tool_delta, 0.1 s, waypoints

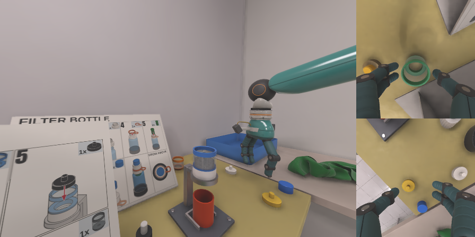R 257 174 374, -1 100 0, -5 0 100, 68, tips 0 -43 145, 12 42 146, -12 42 146. L -418 234 103, 0 100 0, 100 0 4, 70, tips 0 44 146, 12 -43 146, -12 -43 146. Base. Camera 281, 0 7 100, 100 0 0

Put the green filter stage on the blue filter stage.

R500500499500500501501t500500500i500500500m500500500 L500500500500500500491t500496500i500505500m500505500 B500500500
